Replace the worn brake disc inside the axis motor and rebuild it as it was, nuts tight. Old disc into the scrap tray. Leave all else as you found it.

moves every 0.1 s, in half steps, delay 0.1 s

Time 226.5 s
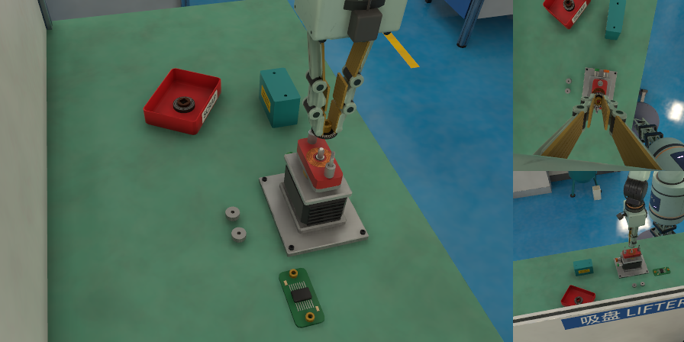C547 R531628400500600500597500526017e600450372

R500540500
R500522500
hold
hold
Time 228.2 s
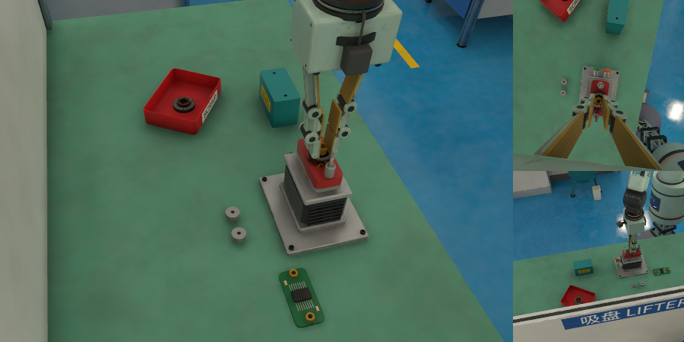C547 R531640400500600500597500526017e591457375

R498514501
R500514500
R500514500
hold
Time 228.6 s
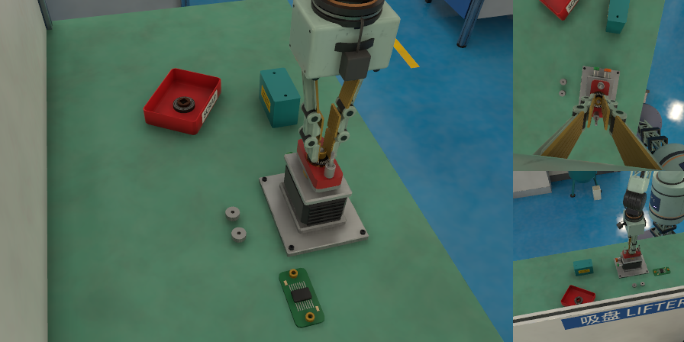C547 R531642400500600500597500526017e590458376

hold
R498502501
hold
hold
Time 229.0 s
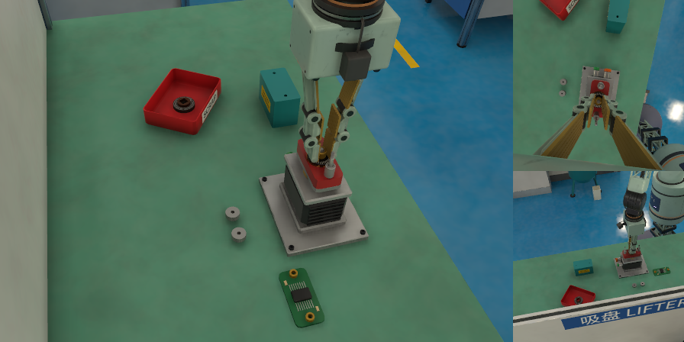C547 R531642400500600500597500526017e590458376

hold
hold
hold
R500500500
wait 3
R500500500500500500514
hold
hold
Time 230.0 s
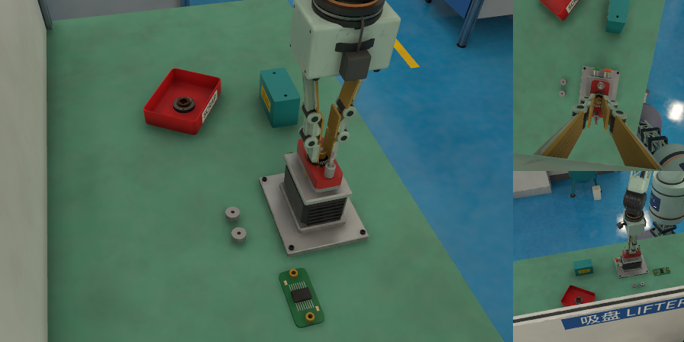C547 R531642400500600500597500526017e590458376

hold
hold
hold
R500494500
R500478500
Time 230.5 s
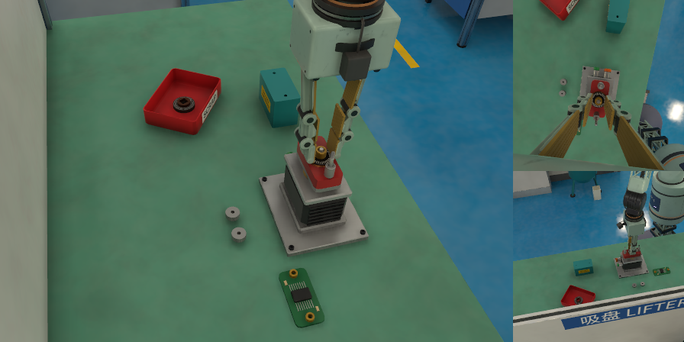C547 R531641400500600500597500526032e590458376

R500458500
R500438500
R498430494500500500506
R496436475
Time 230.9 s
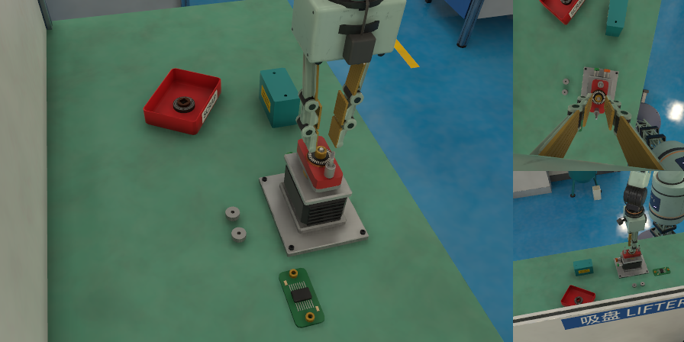C547 R530633400499600500597500526032e596453373

R493454452499500498512
R487478427
R483504409499500498506
R484526404
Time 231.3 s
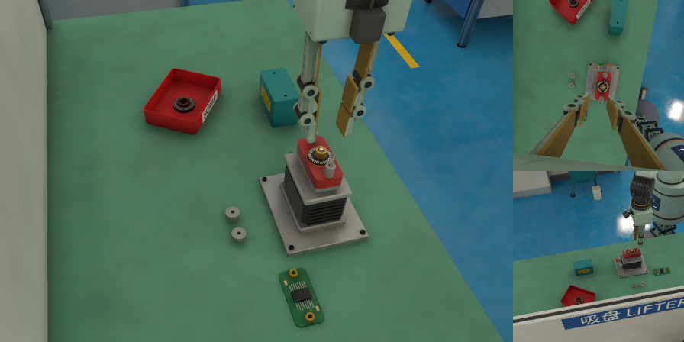C547 R529623390499600500597500526044e601448366

R486540410500498500505
R486554417
R487566421497500500506
R489576433496500501500
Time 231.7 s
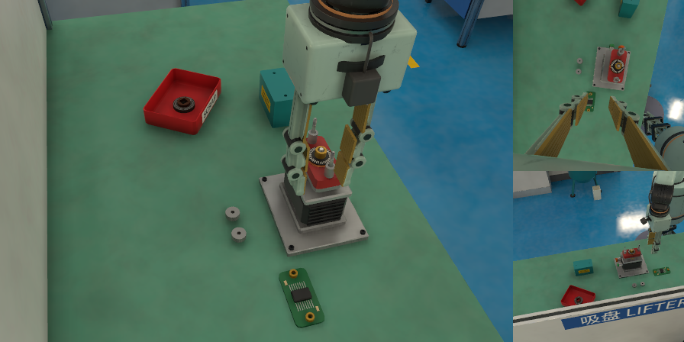C547 R526631371500600502596499527055e594451355

R492584443
R493590455
R495592464
R496594475
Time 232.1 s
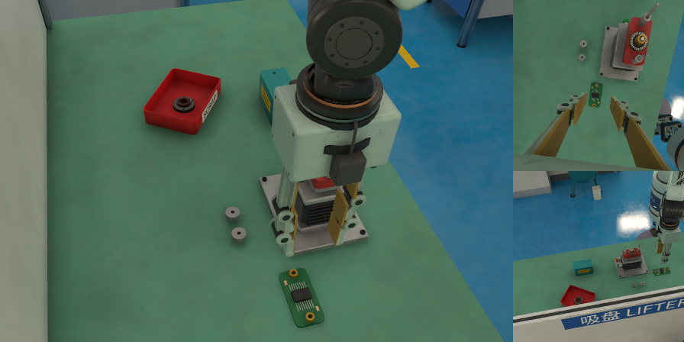C547 R524648358501600501596499527061e580461350

R497586487
R498564494
R500538497
R502516499
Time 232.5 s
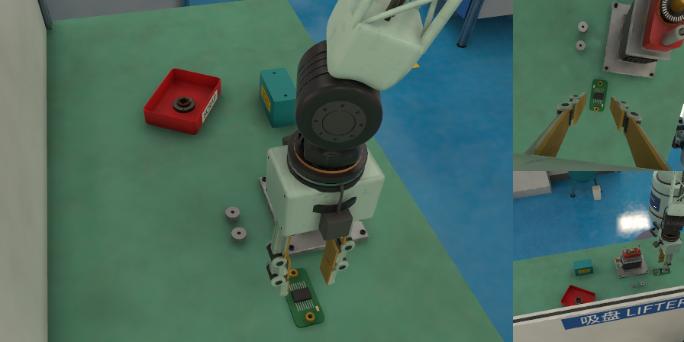C547 R523666354501600500596499527061e568472349

hold
hold
hold
R501512502
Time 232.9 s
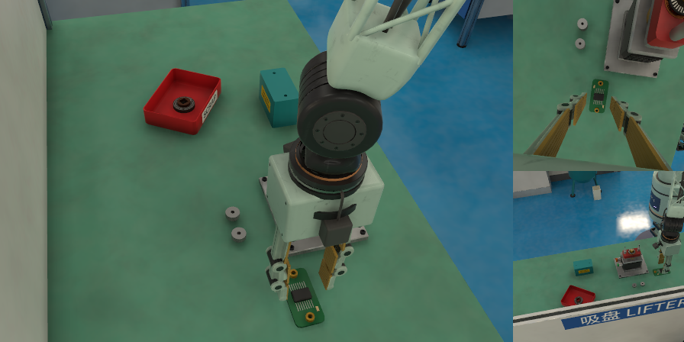C547 R523668354500600500596500527061e566474350

R501524502
R500534503
R498536501
R500530500
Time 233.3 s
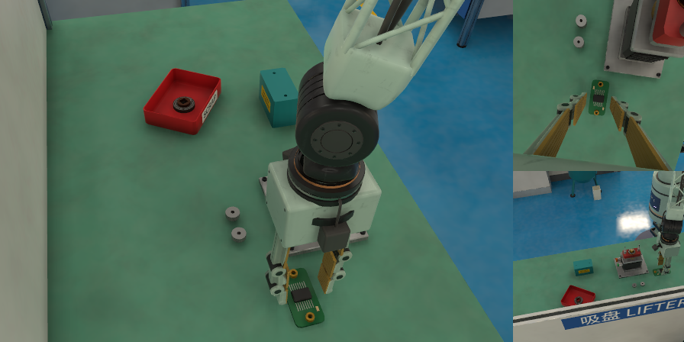C547 R523672354500600500596500527061e563477350

R500520500
hold
R500502500
hold
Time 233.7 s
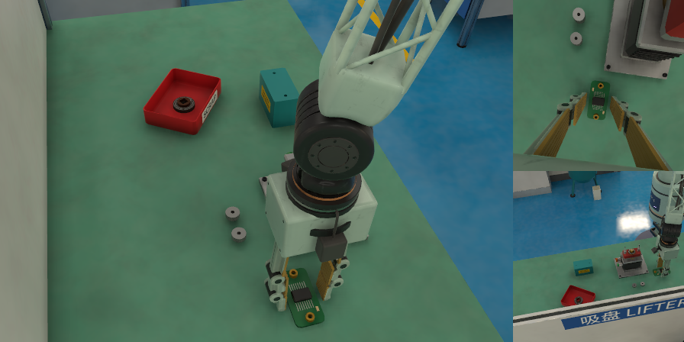C547 R523677355500600500596500527061e560481351

hold
R500500500500500500481
hold
hold
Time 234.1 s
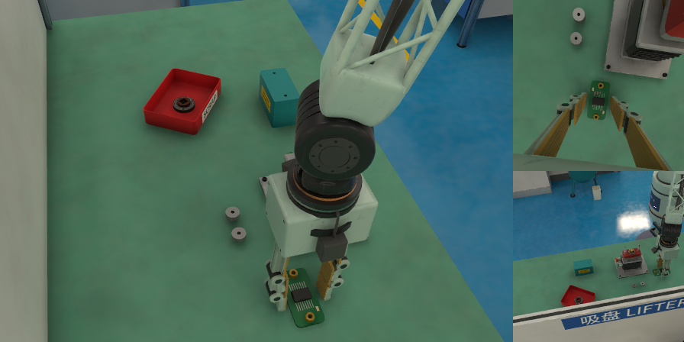C547 R523677355500600500596500527058e560481351

hold
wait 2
R500498500500500500493
R500484500500500500504
R500462500
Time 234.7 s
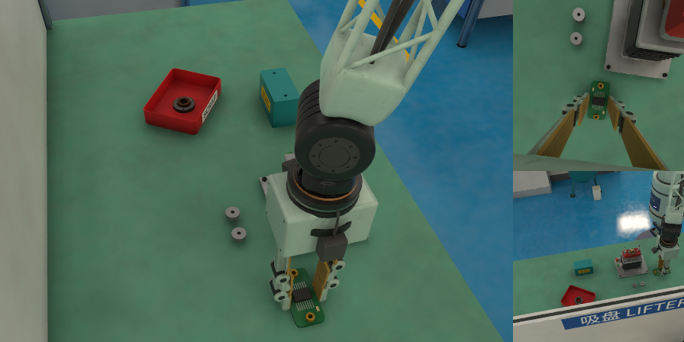C547 R523677355500600500596500527047e561480351

R501434502
R502412506
R501400512
R502400516
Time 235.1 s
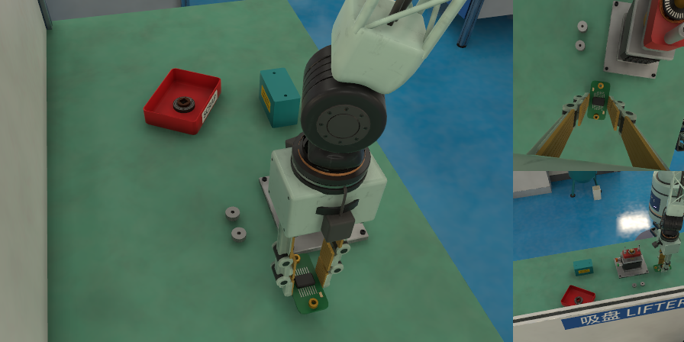C547 R523664355499600500596501527047e570470350

R503402523
R506402531
R506404541
R507410548
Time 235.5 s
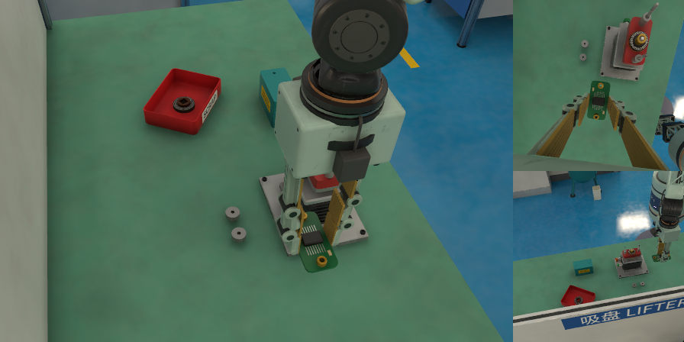C547 R524642360499600500596501527047e585457351

R508416557
R510424565
R511434577
R512448587
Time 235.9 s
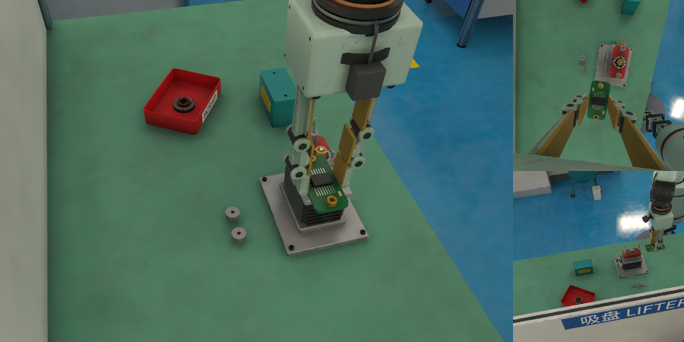C547 R526624372499600499596501527047e599447356

R515470595
R515492597
R514526583
R510554563
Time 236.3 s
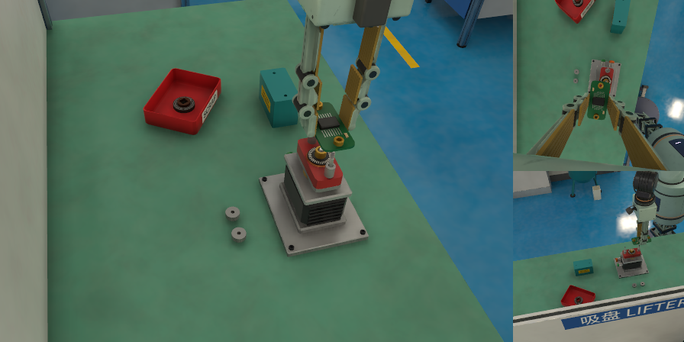C547 R529616391499600498596501527047e606445365

R504560535
R501548514
R501526502
hold
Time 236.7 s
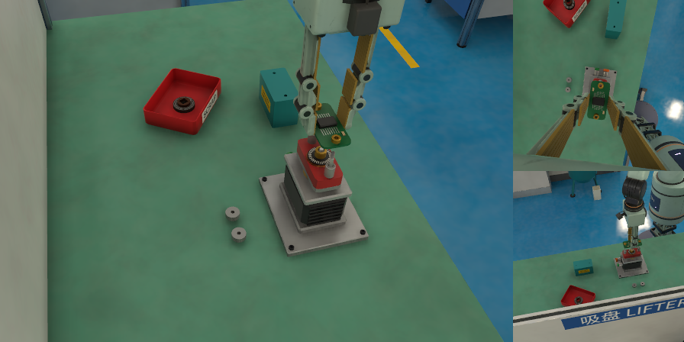C547 R531627400500600499596500526047e599451372

hold
hold
hold
hold
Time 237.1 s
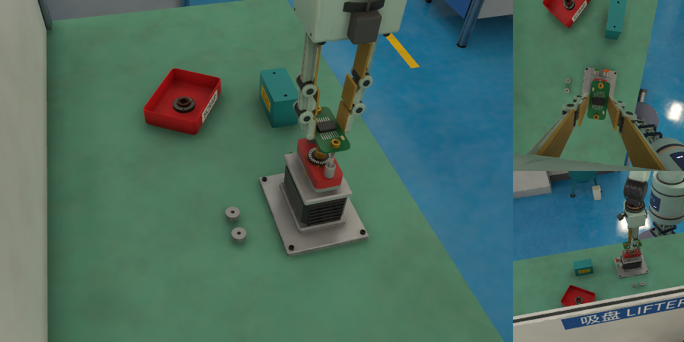C547 R531628400500600500596500527047e599451372

R500502500
R500506500
R500510500
R500510500
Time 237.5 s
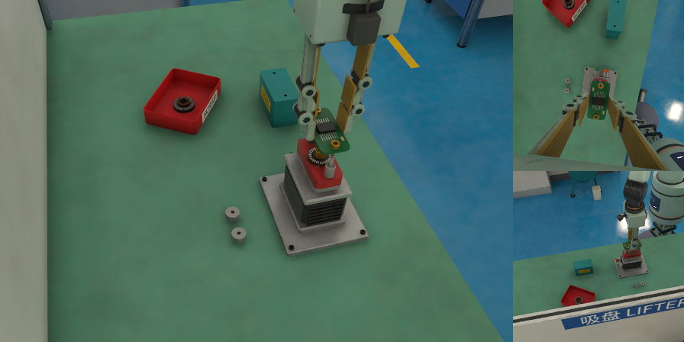C547 R531629400500600500596500527047e599451372

R500510500
R500510500
R500510500
R500510500
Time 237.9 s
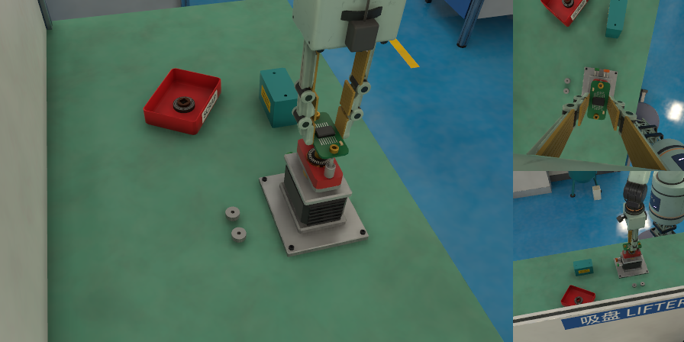C547 R531631400500600500596500527047e597452373

R500510500
R500510500
R500508500
R500508500
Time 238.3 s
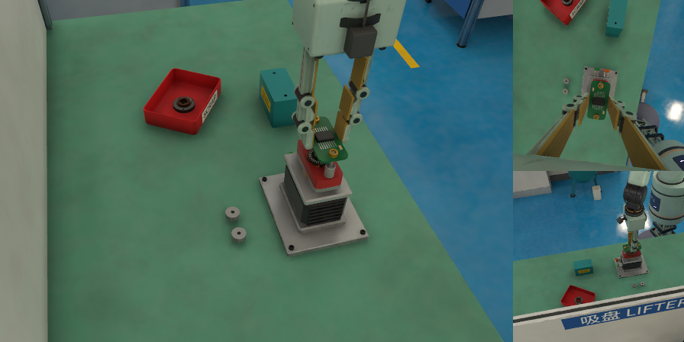C547 R531633400500600500596500527047e596453373

R500508500
hold
hold
hold
R500508500
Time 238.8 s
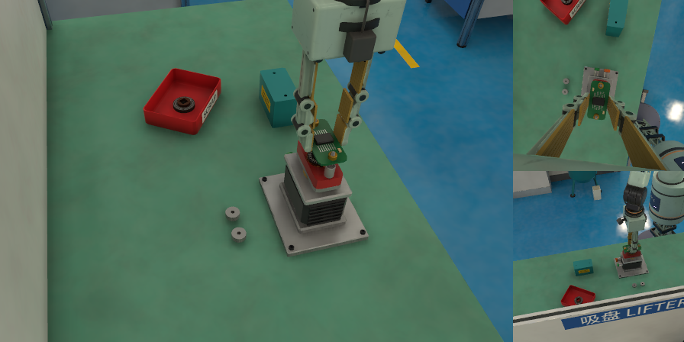C547 R531634400500600500596500527047e595454374

R500516500
R500518500
R500512500
R500506500
